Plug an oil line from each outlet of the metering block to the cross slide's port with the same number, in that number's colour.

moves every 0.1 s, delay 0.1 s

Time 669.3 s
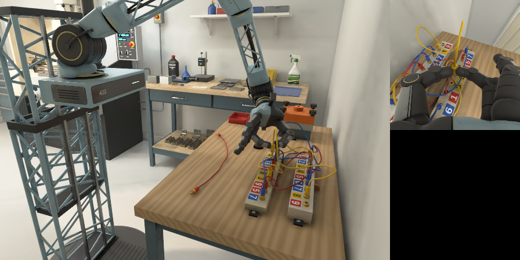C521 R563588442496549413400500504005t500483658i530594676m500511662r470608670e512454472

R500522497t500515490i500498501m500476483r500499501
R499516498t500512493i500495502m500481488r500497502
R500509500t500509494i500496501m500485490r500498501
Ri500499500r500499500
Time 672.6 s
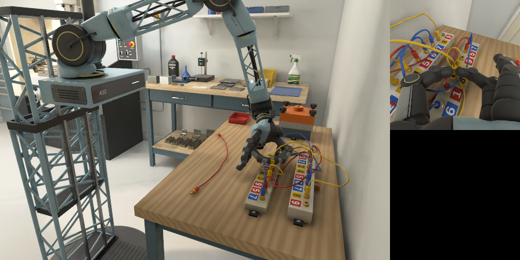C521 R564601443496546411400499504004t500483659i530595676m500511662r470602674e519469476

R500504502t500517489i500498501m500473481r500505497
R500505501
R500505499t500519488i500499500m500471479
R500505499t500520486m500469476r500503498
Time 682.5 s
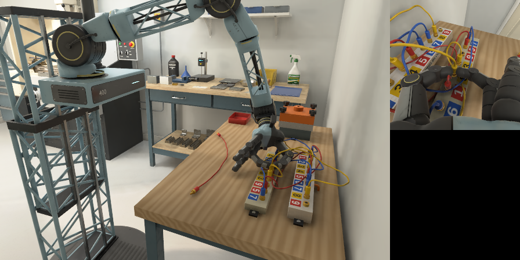C521 R565606443491547412400499509005t500484659i530616665m500512660r470614665e520473476

Rt500511494i500493505m500484491r500492505
Rt500510495i500492505m500486492r500492505
Rt500511494i500492505m500484491r500492505
Rt500514492m500480488r500492504
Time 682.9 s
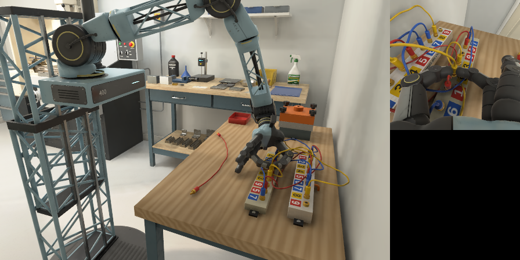C521 R565606443491547412400499509005t500484659i530608670m500512661r470606670e520473476

R499499500t500516490i500495503m500478485r500492504
R499497500t500517489i500495502m500475483r500493504
R500496499t500519488i500496502m500473481
Ri500497501m500473480
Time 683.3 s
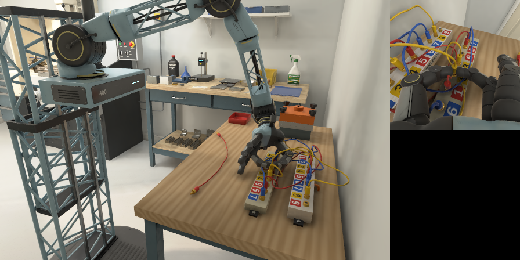C521 R565605443491547412400499509005t500484659i530600674m500512661r470597676e520472476

Rt500517489i500495502m500476484r500497501
hold
R499499500t500514491i500494502m500480487r500497501
Rt500512493i500495502m500483490
R500498500t500515491i500498501m500480487r500499500
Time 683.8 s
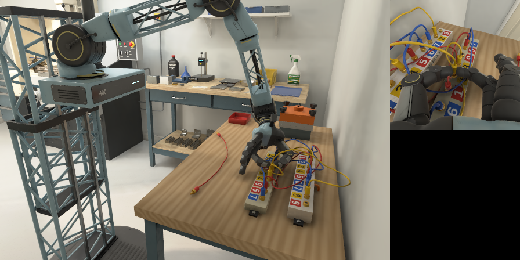C521 R565605443491547412400499509005t500484659i530594676m500512661r470593677e520472476

R500496500t500516490m500477485r500501500
R499495500t500518488i500501500m500474482
R499495500m500475483
R500496500t500514491i500497501m500480487r500497501
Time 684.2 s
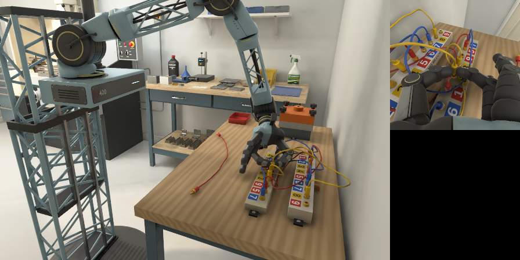C521 R564603443491547412400499509005t500484660i530594677m500512661r470594677e519471476

Rt500511493m500485491
Ri500499500r500499500
hold
hold
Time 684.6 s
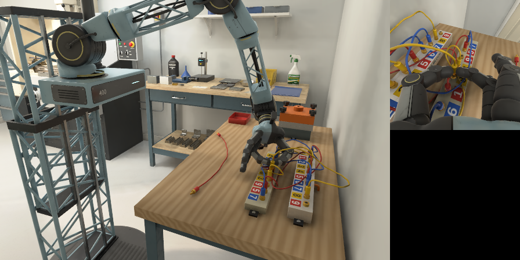C521 R565602443491547412400499509005t500484660i530592677m500512661r470592677e519470476

R498500499i500502499r500502499
R496500498
R496500497
R495500497
R495501497
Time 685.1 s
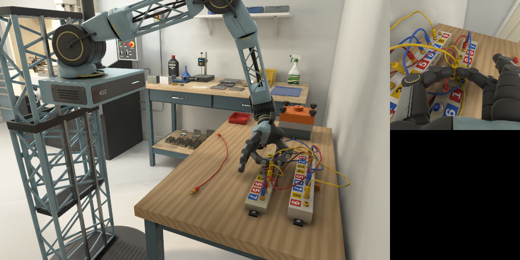C521 R563603442491547412400499509005t500484660i530593676m500512661r470594676e519470475

R496501497
R496502497
R496502497
R497500498
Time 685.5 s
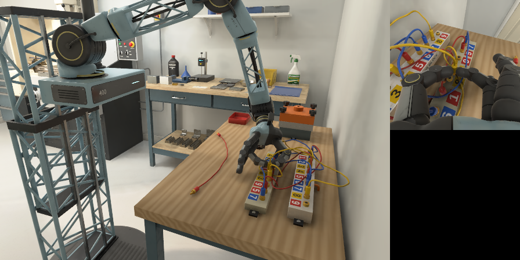C521 R561603441491547412400499509005t500484660i530594676m500512661r470594676e519470474

R500498500
R502495502
R503494502
R502495502
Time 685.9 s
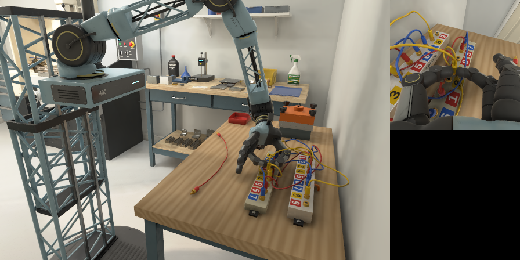C521 R562602441491547412400499509005t500484660i530594676m500512661r470594676e518468474

R501497501
R500498500
R500498500
R500499500
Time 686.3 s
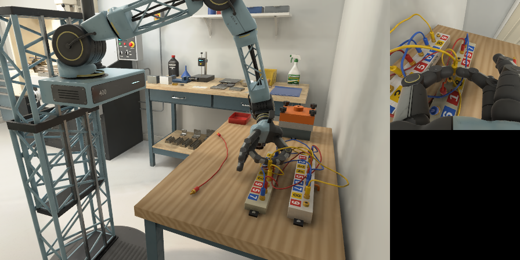C521 R562601441491547412400499509005t500484660i530594676m500512661r470594676e518468475

hold
hold
R503500501
R506500503
R507501504
